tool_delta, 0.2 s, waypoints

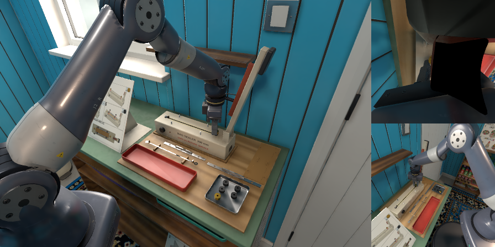R 81 496 633, 0 100 0, -16 0 -99, 18. Base. Camera 600, -3 59 81, 100 6 0

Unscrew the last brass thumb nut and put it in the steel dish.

R500502500500500456497
